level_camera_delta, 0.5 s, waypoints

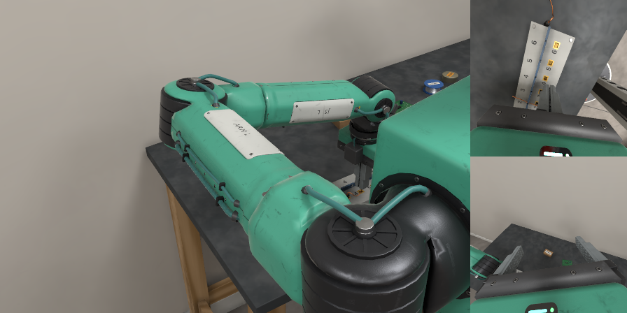R 418 264 980, -64 47 61, 59 -21 78, 110. L 231 691 821, 2 100 1, 59 0 -81, 1. Camera 1601, -4 59 80, 100 6 0

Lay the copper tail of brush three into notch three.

R500500500 L506503504500499500499
